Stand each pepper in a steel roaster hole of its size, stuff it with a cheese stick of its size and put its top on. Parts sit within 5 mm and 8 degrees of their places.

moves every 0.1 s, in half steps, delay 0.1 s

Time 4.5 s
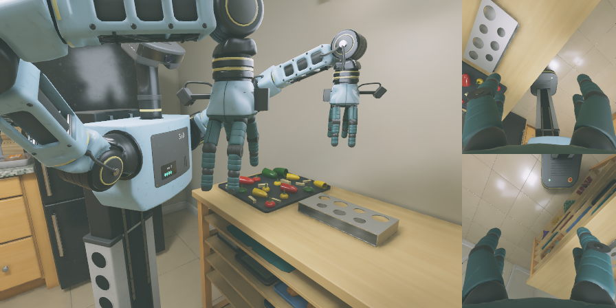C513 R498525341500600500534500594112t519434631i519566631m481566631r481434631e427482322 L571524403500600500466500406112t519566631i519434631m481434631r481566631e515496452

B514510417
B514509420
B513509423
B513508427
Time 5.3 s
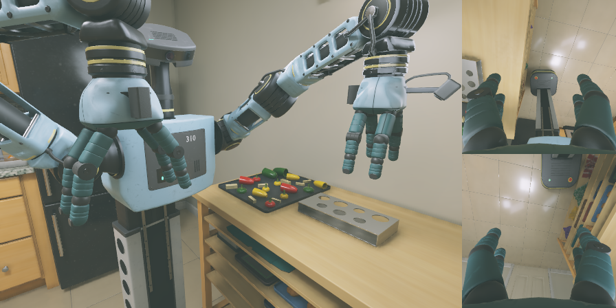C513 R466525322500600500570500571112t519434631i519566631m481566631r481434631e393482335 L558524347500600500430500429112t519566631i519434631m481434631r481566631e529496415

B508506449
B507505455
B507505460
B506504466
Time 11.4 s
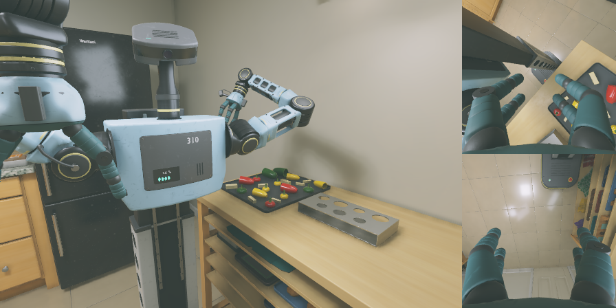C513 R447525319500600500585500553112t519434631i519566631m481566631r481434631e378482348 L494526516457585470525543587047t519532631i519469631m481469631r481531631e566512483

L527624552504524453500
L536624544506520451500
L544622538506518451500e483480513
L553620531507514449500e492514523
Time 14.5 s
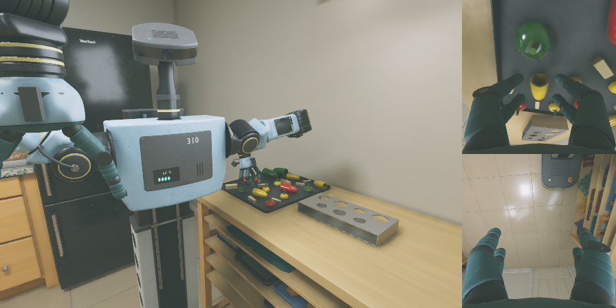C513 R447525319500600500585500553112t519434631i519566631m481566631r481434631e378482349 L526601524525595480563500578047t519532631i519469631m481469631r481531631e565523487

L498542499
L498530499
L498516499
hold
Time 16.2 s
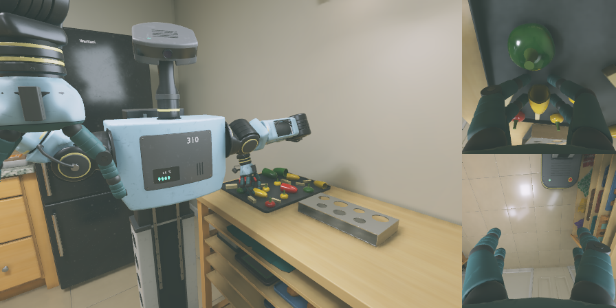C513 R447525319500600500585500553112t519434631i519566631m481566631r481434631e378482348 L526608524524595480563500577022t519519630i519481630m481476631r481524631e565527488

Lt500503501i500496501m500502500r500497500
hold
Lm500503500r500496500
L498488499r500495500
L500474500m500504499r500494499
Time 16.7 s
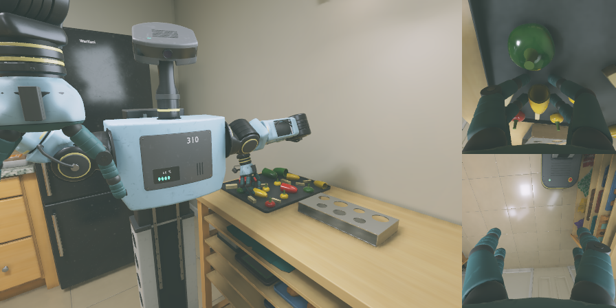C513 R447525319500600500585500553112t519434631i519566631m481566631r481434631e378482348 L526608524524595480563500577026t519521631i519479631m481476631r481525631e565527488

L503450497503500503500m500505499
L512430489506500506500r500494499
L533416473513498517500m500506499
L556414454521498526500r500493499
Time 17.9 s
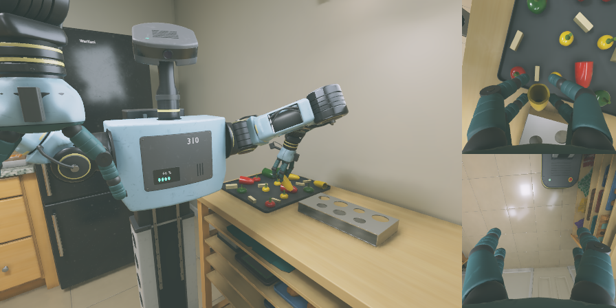C513 R447525318500600500585500553112t519434631i519566631m481566631r481434631e378482349 L556582500475595519562501579027t519521631i519478631m481476632r481523632e565506418

L607482412537498547500
L603488417534498542500m500510497
L589498427525498532500
L573506441516498520500m500511497r500490497
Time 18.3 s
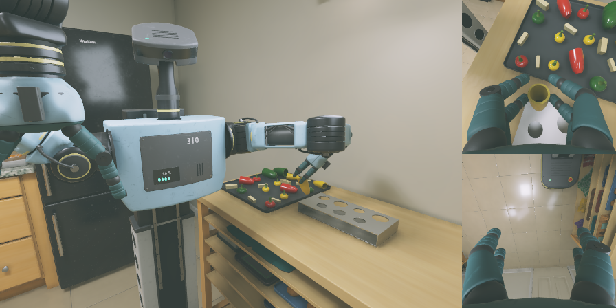C513 R447525318500600500585500553112t519434631i519566631m481566631r481434631e377482349 L574578486450578538561500579027t519521631i519478631m481477631r481523631e559523403

L547516461507498511500
L526520479
L509518493m500511497r500489497
hold
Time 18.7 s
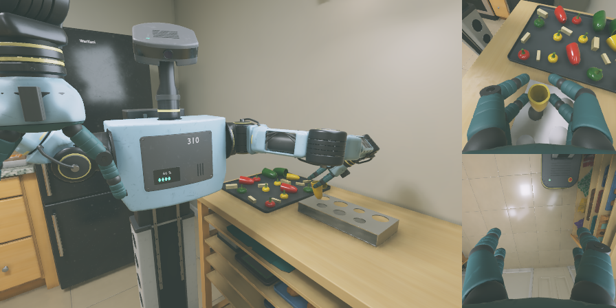C513 R447525318500600500585500553112t519434631i519566631m481566631r481434631e377482349 L584580478442569544560500580027t519522631i519478631m481477631r481523631e560529403

Lm500512497
L499498502500500500500r500488497
hold
Lm500512496
hold
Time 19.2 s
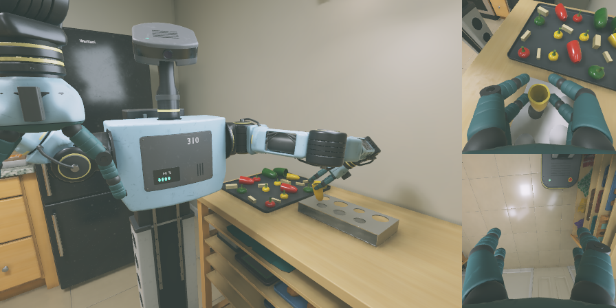C513 R447525318500600500585500553112t519434631i519566631m481566631r481434631e377482349 L584581477442569543560500580027t519522631i519478631m481477631r481523631e560530403

Lm500513496r500487496
L499502496
L500508487501500498500
L501516484r500486496
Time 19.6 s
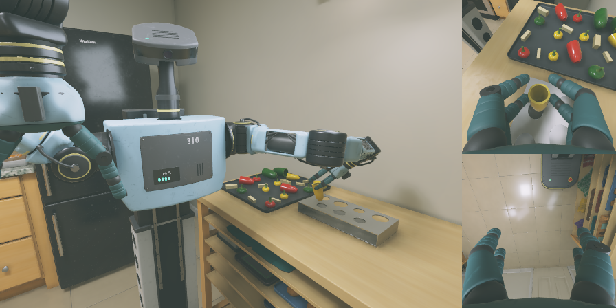C513 R447525319500600500585500553112t519434631i519566631m481566631r481434631e377482349 L585581477442569543560500580027t519522631i519478631m481477631r481523631e560530403

L503524484
L506530487501500498500m500513496
L510532489r500485496
L513530488
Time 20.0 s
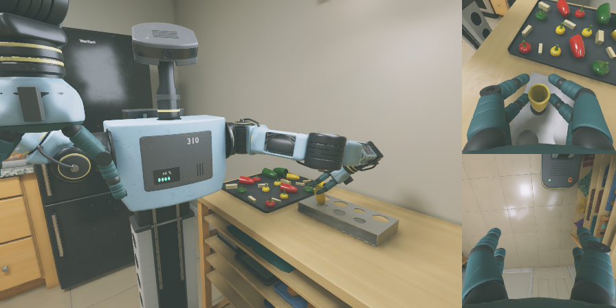C513 R447525318500600500585500553112t519434631i519566631m481566631r481434631e377482349 L586585474443569544560499580027t519522631i519478631m481477631r481523631e559532402

L517528487500500500500m500514496
L515526486r500485495
L511526491
L506524496r500484495
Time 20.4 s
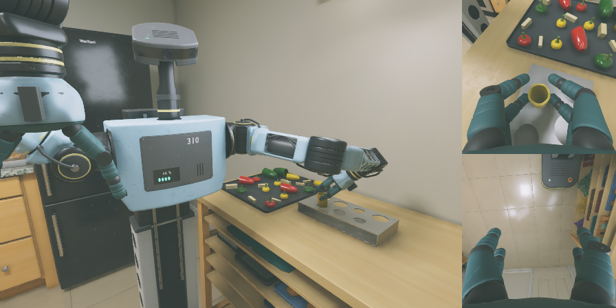C513 R447525318500600500585500553112t519434631i519566631m481566631r481434631e377482349 L589590472443569544560499580027t519522631i519478631m481477631r481523631e560535403

L500522500
L499514502t500509500i500491500m500505497r500494497
L497508501m500503497r500495497
Lm500502498r500497497
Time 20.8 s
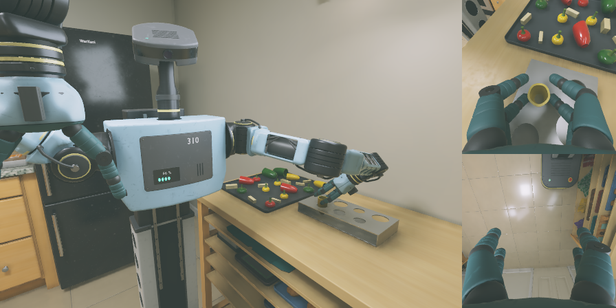C513 R447525319500600500585500553112t519434631i519566631m481566631r481434631e377482349 L589594471443569544560499580034t519526631i519475631m481477631r481523631e560537404

Lm500501498r500498498
Lm500501499r500499499
Lm500499500r500500499
Lm500499500r500502500
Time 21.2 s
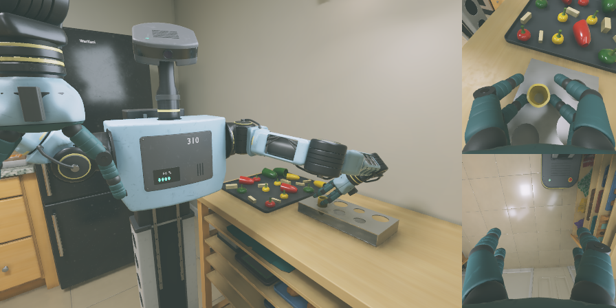C513 R447525318500600500585500553112t519434631i519566631m481566631r481434631e377482349 L589594471443569544560499580045t519530631i519469631m481475629r481524629e560537404

Lm500498501r500503500
Lm500497501r500504501
Lm500496501r500505502
Lm500496501
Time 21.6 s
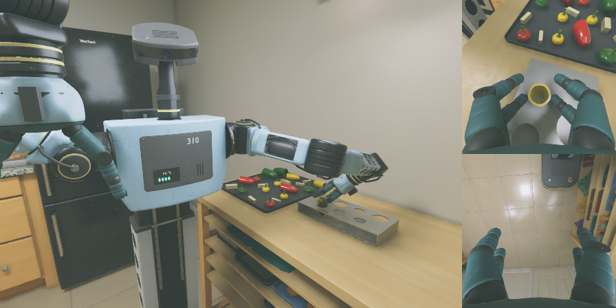C513 R447525318500600500585500553112t519434631i519566631m481566631r481434631e377482349 L589594471443569544560499580045t519530631i519469631m481473630r481527630e560537404

Lr500503501
L499494502
L499484502
L497474503
L490470505
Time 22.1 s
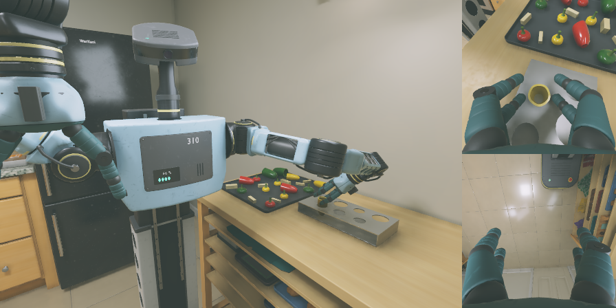C513 R447525318500600500585500553112t519434631i519566631m481566631r481434631e377482349 L589593471443569544560499580045t519530631i519469631m481470631r481530631e560536404

L478474516t500489500i500511500m500511500r500489500
L460482531500502500500t500497499i500505499m500505499r500495499
L441492547498504499500t500496500i500504500m500504500r500496500
L424500560498506499500t500495500i500505500m500505500r500495500
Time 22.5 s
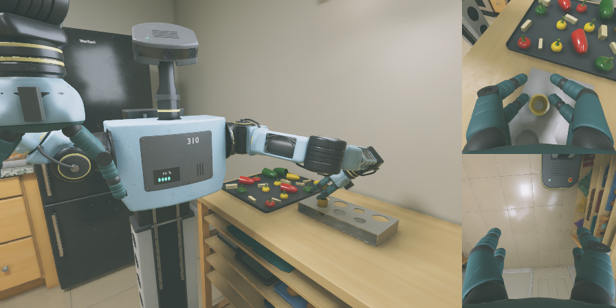C513 R447525318500600500585500553112t519434631i519566631m481566631r481434631e377482349 L585589475443570544561499579033t519525631i519475631m481476631r481524631e559534403

L411508569498506499500t500496500i500504500m500504500r500496500
L402514574498508499500t500495500i500504500m500504500r500496500
L402518576498508499500m500503499r500497499
L402518576498510499500t500495498i500506498m500507498r500494498
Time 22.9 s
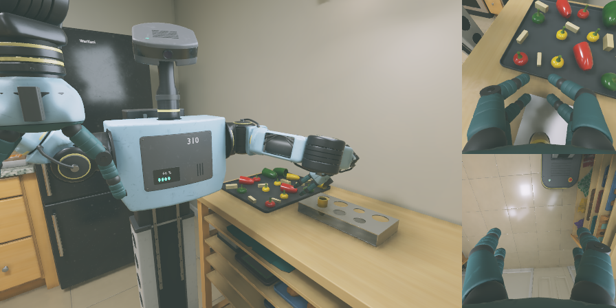C513 R447525318500600500585500553112t519434631i519566631m481566631r481434631e377482349 L570590486446571545564500577026t519520631i519479631m481479631r481521631e558534401

L410516570499508497500t500499500i500502500m500502500r500498500
L419514563t500497499i500506499m500506499r500495499e516494516
L436512550500504500500t500502501i500499501m500498501r500502501e517496519
L453510537r500502501e514498515
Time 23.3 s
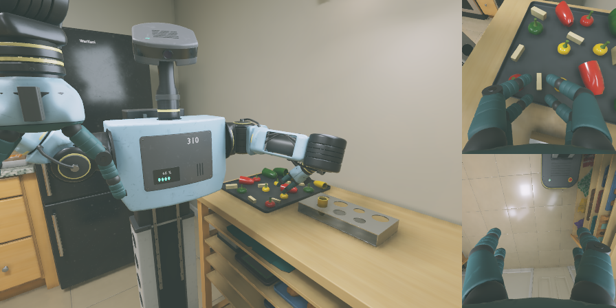C513 R447525318500600500585500553112t519434631i519566631m481566631r481434631e377482349 L555593498449572546567500575018t519518630i519483630m481484630r481517630e559533402

L471506522e508496507
Le503498503
hold
hold
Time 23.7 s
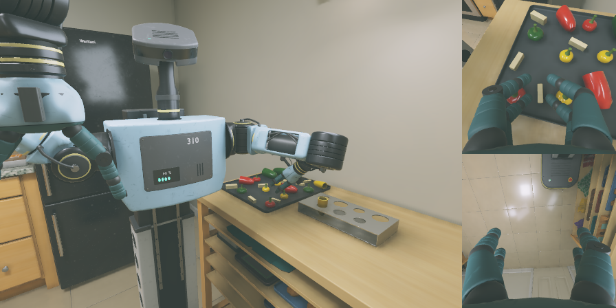C513 R447525318500600500585500553112t519434631i519566631m481566631r481434631e377482349 L551594501449572547567500574022t519519631i519481631m481481631r481519631e561532405

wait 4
L499500504
L499502504
hold
hold
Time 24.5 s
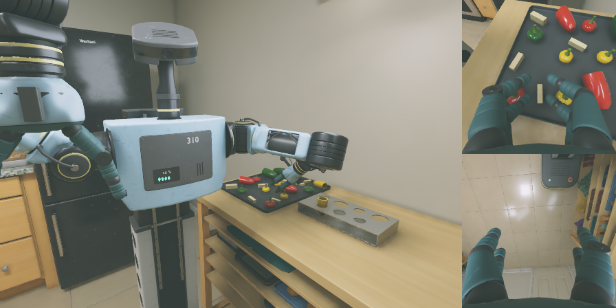C513 R447525318500600500585500553112t519434631i519566631m481566631r481434631e377482349 L551594501448572547567500574022t519519631i519481631m481481631r481519631e562533405

hold
L499508502
L499520502
L502536501500498500500
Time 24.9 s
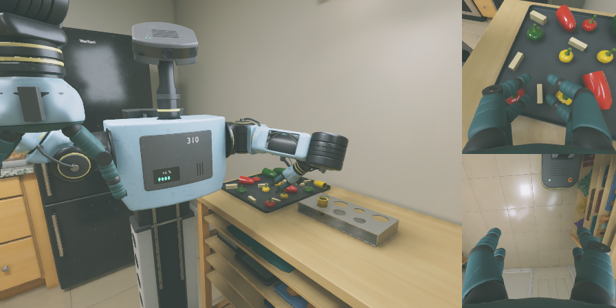C513 R447525318500600500585500553112t519434631i519566631m481566631r481434631e377482349 L551595501449572547567500574022t519519631i519481631m481481631r481519631e562533405

L504550501501494498500
L503552503
L503546503
L501534503498500499500
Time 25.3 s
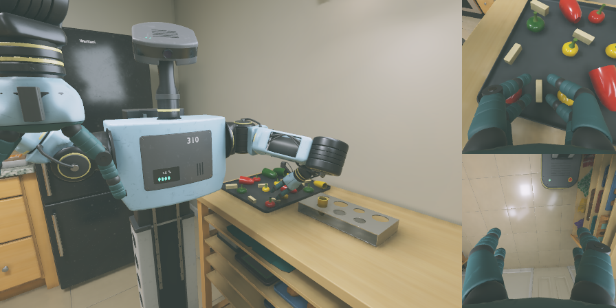C513 R447525318500600500585500553112t519434631i519566631m481566631r481434631e377482349 L552603502448572546566499576022t519520631i519481631m481481631r481519631e563537407

L498524499
L497514501
hold
Lm500499500
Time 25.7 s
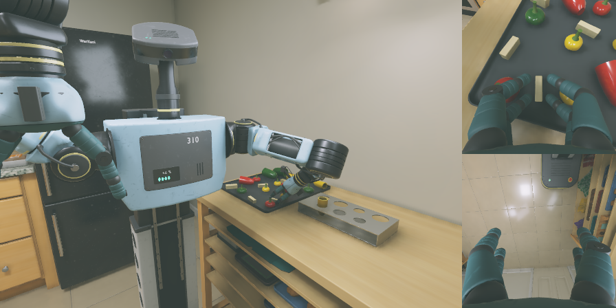C513 R447525318500600500585500553112t519434631i519566631m481566631r481434631e377482349 L552607502448572546566500575022t519520631i519481631m481481631r481519631e563539408

Lt500495500i500504500m500504500r500496500
hold
Li500504500
Lt500495500i500504500m500504500r500495500
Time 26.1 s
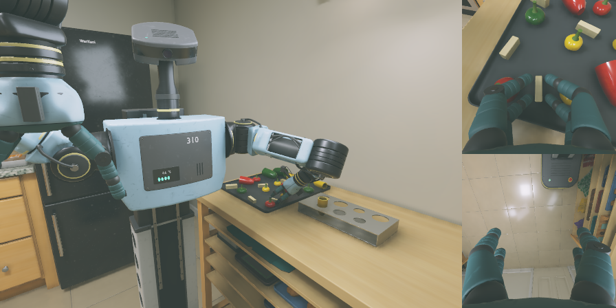C513 R447525318500600500585500553112t519434631i519566631m481566631r481434631e377482349 L552607502448572546566500575015t519515631i519484631m481483631r481517631e563539408

Li500504500m500504500r500495500
Lm500504500r500495500
Lt500498499i500504499m500504499r500496499
Lt500496499i500506498m500506498r500493498
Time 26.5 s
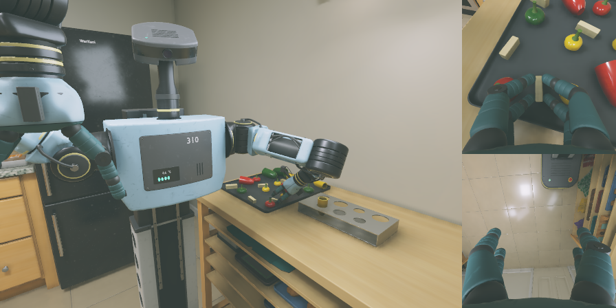C513 R447525318500600500585500553112t519434631i519566631m481566631r481434631e377482349 L552607502448572546566500575008t519511631i519488631m481487631r481514631e563539408

Lm500506498
Lt500497499r500493497
Lt500503501i500497502m500501501r500497500
hold
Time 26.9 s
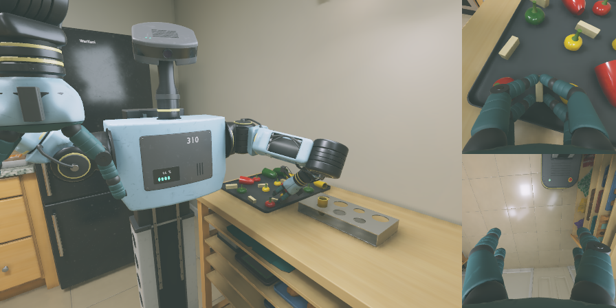C513 R447525318500600500585500553112t519434631i519566631m481566631r481434631e377482349 L552607502448572546566500575000t519508630i519492629m481488630r481514631e563539408

Lt500503501r500496500
hold
L497496501
L497486501r500495499
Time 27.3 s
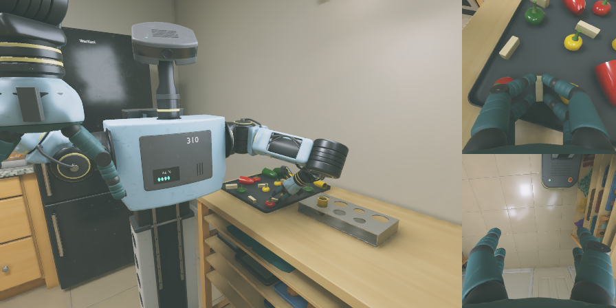C513 R447525318500600500585500553112t519434631i519566631m481566631r481434631e377482349 L552607502448572546566500575006t519511631i519489631m481488631r481514632e563539408

L503468499498500499500m500502500r500494499
L511450491492502497500m500503499
L523440483479504488500
L533440473462508481500m500505498r500495498
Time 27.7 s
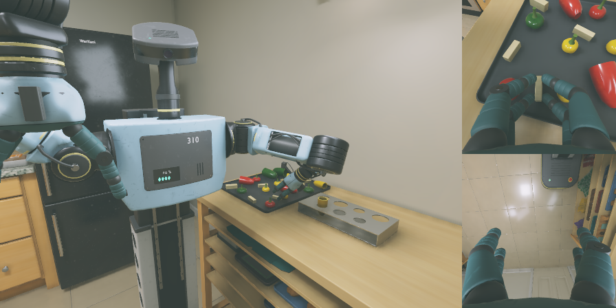C513 R447525319500600500585500553112t519434631i519566631m481566631r481434631e377482349 L553601501449574544566501575006t519511631i519489631m481486632r481512632e563536407

L542448470448512472500
L545456467441514469500
L550462466438516464500m500506498
L551468463439516462500m500506497
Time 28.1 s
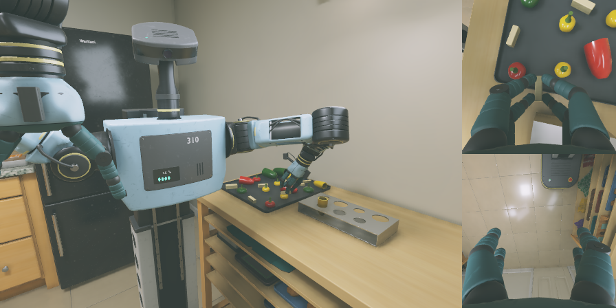C513 R447525318500600500585500553112t519434631i519566631m481566631r481434631e377482349 L561593495465591522572511568006t519511631i519489631m481486632r481512632e565517412

L552470461440518460500m500507497r500494497
L552472459442518459500
L554474460443518457500
L557476458444518453500m500507497
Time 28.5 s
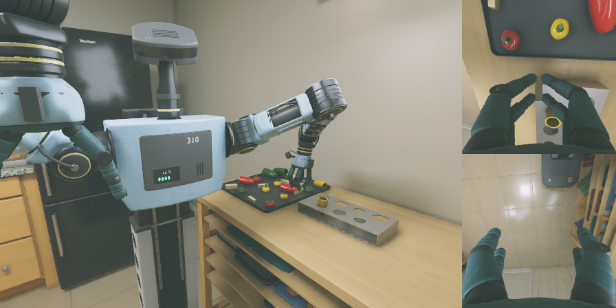C513 R447525318500600500585500553112t519434631i519566631m481566631r481434631e377482348 L571588487488599491582515555006t519511631i519489631m481487632r481512631e565500424

L557478456447516452500
L556480454449516453500m500508497r500493497
L554484455457512460500
L551490456467510467500
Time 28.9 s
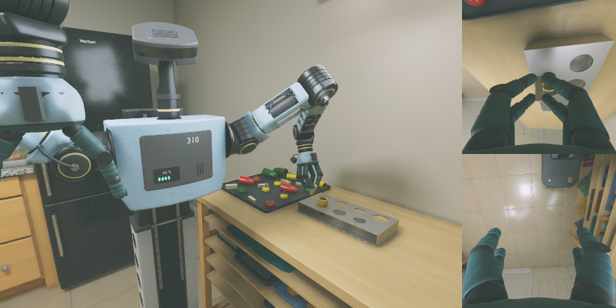C513 R447525319500600500585500553112t519434631i519566631m481566631r481434631e377482348 L581584478512591460590507543006t519511631i519489631m481487631r481512631e564490438

L542500464478506478500
L527512476m500508497r500492497
L512514489
L503510497499500497500m500509497
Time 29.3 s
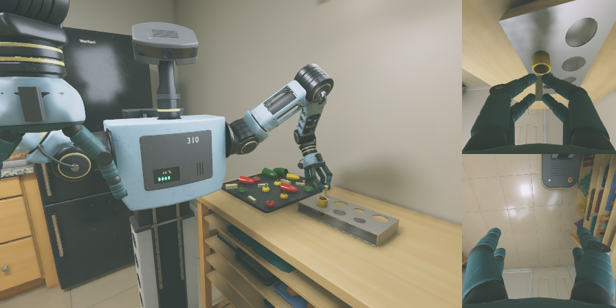C513 R447525318500600500585500553112t519434631i519566631m481566631r481434631e378482348 L588585472521583449592500539006t519511631i519489631m481487631r481512631e563488445

hold
L497500501
Lm500509497r500491497
hold
Lm500510497
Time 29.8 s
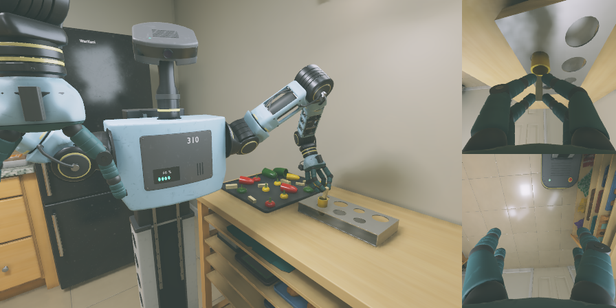C513 R447525319500600500585500553112t519434631i519566631m481566631r481434631e377482348 L589586472522583449592500539006t519511631i519489631m481488631r481512631e564489445

hold
L496498501
Lm500510496r500490496
hold
Lr500489496
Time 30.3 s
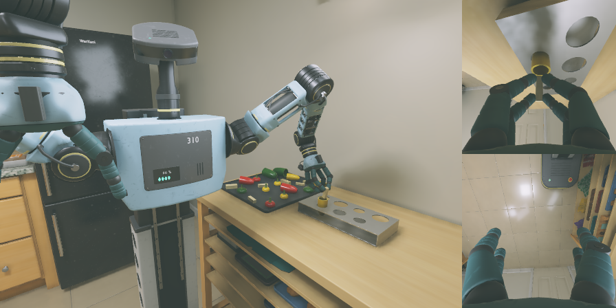C513 R447525319500600500585500553112t519434631i519566631m481566631r481434631e377482348 L589585472522583449592500539006t519511631i519489631m481488632r481513631e564488445

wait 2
L499502502502500501500
L499506502505500504500m500510495r500488496
L501508503509500505500
L501512503511500506500r500488495
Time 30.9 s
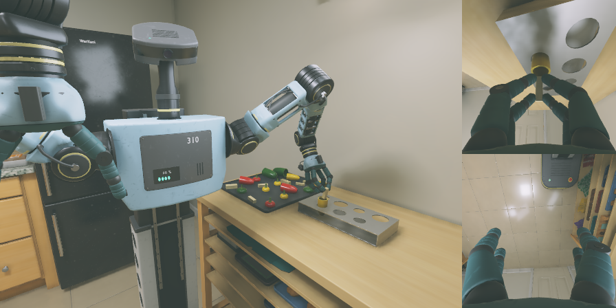C513 R447525319500600500585500553112t519434631i519566631m481566631r481434631e377482348 L589586472521584450592500539006t519511631i519489631m481488631r481512632e564489445

L499518504509500505500m500511495
L495524507r500488495
L495526509
L495524509m500512495
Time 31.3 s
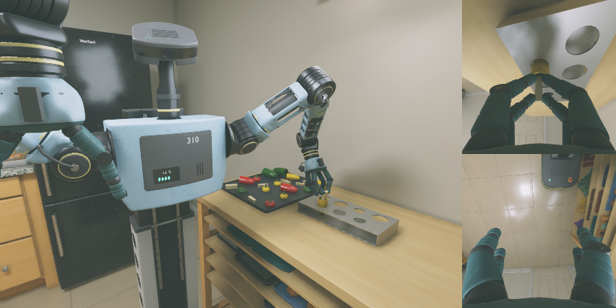C513 R447525318500600500585500553112t519434631i519566631m481566631r481434631e377482348 L589590473518587454592501539006t519511631i519489631m481488631r481512631e564490443

L495520507
L496516505t500506500i500494500m500506496r500494496
Lt500508500i500492500m500503496r500498496
Lm500501496r500499496
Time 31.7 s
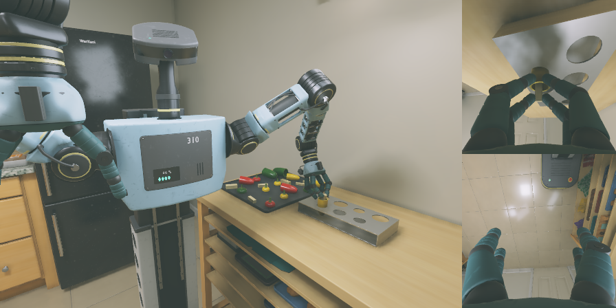C513 R447525319500600500585500553112t519434631i519566631m481566631r481434631e377482348 L588593474518587454592501539011t519514631i519487631m481487631r481512631e566492446

L497500501t500504500m500500497r500500497
Lm500499499r500501498
Lm500499500r500502499
Lm500498501r500503501
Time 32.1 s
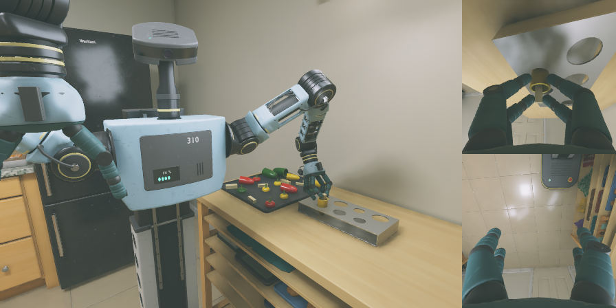C513 R447525319500600500585500553112t519434631i519566631m481566631r481434631e377482348 L588594474518587454592501539022t519519631i519481631m481486628r481514628e566492446

Lm500496502r500504502
Lm500495503r500504503
Lm500496502r500504502
hold
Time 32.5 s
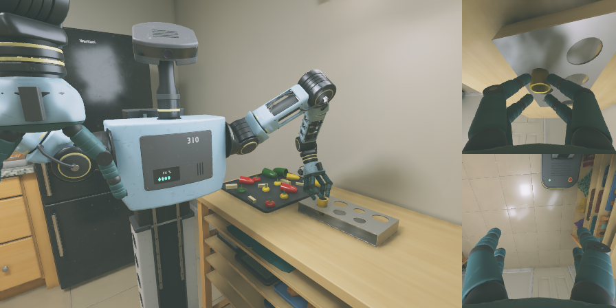C513 R447525319500600500585500553112t519434631i519566631m481566631r481434631e377482348 L588594474518587454592501539022t519519631i519481631m481482630r481518630e566492446

hold
hold
hold
hold
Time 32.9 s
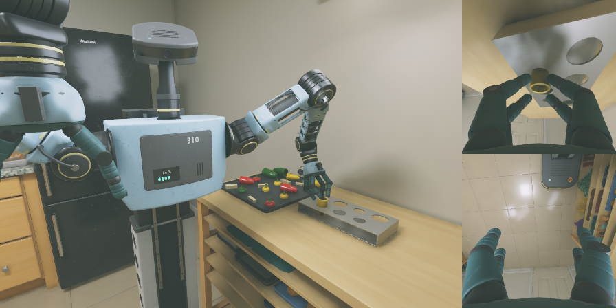C513 R447525319500600500585500553112t519434631i519566631m481566631r481434631e377482348 L588594474518587454592501539022t519519631i519481631m481481631r481519631e566492446

hold
hold
hold
L497488501
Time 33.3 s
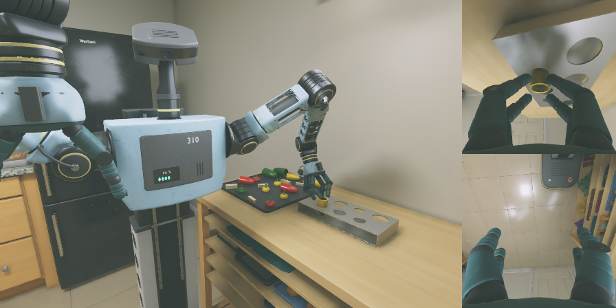C513 R447525319500600500585500553112t519434631i519566631m481566631r481434631e377482348 L588594474518587454592501539022t519519631i519481631m481481631r481519631e566492446

L497478503t500506500i500493499m500493500r500506500
L495470509t500516500i500484499m500484500r500516500
L491470520500498500500i500485500
L481478542501494503500t500510500
